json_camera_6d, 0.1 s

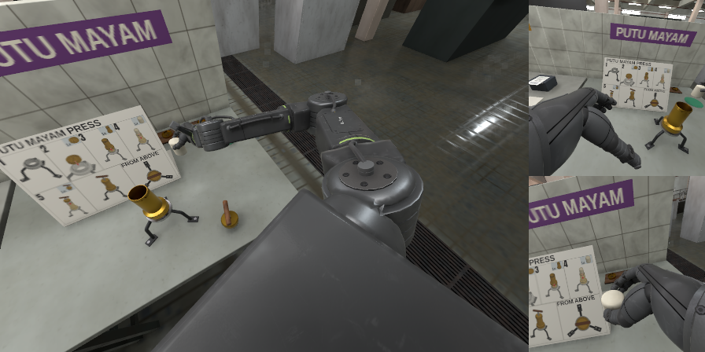R -284 -109 569, -77 44 46, -13 -81 57, 29, tips 12 19 104, 20 60 105, 6 60 105, -9 36 47, -18 35 43. L -470 204 282, 43 -6 90, 79 50 -35, 81, tips 13 10 103, 18 -89 104, 3 -90 105, -11 -90 102, -24 -88 86. Base. Camera 630, 0 -57 -82
{"right": {"position": [-0.284, -0.109, 0.569], "rotation": [-0.620, -0.381, -0.686, -0.127, -0.814, 0.567], "gripper": 0.029, "thumb": [0.012, 0.019, 0.104], "index": [0.020, 0.060, 0.105], "middle": [0.006, 0.060, 0.105], "ring": [-0.009, 0.036, 0.047], "little": [-0.018, 0.035, 0.043]}, "left": {"position": [-0.470, 0.204, 0.282], "rotation": [0.429, -0.865, -0.262, 0.793, 0.499, -0.349], "gripper": 0.081, "thumb": [0.013, 0.010, 0.103], "index": [0.018, -0.089, 0.104], "middle": [0.003, -0.090, 0.105], "ring": [-0.011, -0.090, 0.102], "little": [-0.024, -0.088, 0.086]}, "base": [0.000, 0.000, 0.000]}

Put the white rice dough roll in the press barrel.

{"right": {"position": [-0.308, -0.074, 0.504], "rotation": [-0.599, -0.318, -0.735, -0.256, -0.794, 0.551], "gripper": 0.015, "thumb": [0.014, 0.028, 0.102], "index": [0.019, 0.056, 0.104], "middle": [0.005, 0.055, 0.103], "ring": [-0.009, 0.036, 0.047], "little": [-0.018, 0.035, 0.043]}, "left": {"position": [-0.470, 0.204, 0.282], "rotation": [0.429, -0.864, -0.262, 0.793, 0.499, -0.349], "gripper": 0.081, "thumb": [0.013, 0.010, 0.103], "index": [0.018, -0.089, 0.104], "middle": [0.003, -0.089, 0.105], "ring": [-0.011, -0.090, 0.102], "little": [-0.024, -0.088, 0.086]}, "base": [0.000, 0.000, 0.000]}
